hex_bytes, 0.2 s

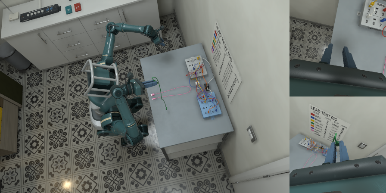R -126 1101 549, 89 31 33, 45 -53 -71, 11. L -96 1523 1109, 44 90 8, 19 -1 -98, 29. Base. Camera 1699, -15 91 39, 99 16 0

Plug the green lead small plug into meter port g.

800800800800800800FF6800800800800800800BCE800800800
